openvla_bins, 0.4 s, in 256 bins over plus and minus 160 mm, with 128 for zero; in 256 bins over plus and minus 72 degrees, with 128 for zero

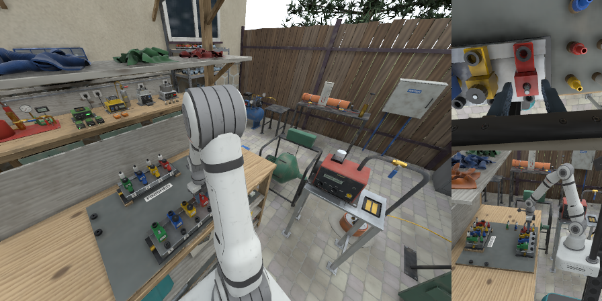R -113 228 740, 1 81 58, 70 -42 58, 44. Base. Camera 728, 0 -81 -58

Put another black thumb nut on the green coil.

100 112 113 128 128 128 103 128 128 128
